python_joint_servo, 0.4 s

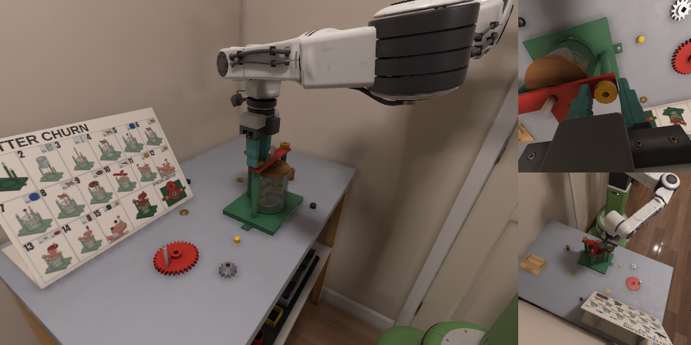R joints -88 83 100 110 -80 -83 159, 669 210 198, 0 0 -100, 5 100 0, 37. Torso joints 580. Base. Camera 359 724 472, 45 -76 -46, -84 -53 6
arm.servo_j([-1.530, 1.455, 1.753, 1.922, -1.398, -1.441, 2.775])
arm.gripper.move(0.037)
torso.move(0.580)
base.move(0.000, 0.000, 0.000)

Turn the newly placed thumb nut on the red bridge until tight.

arm.servo_j([-1.543, 1.406, 1.712, 1.924, -1.368, -1.495, 2.039])
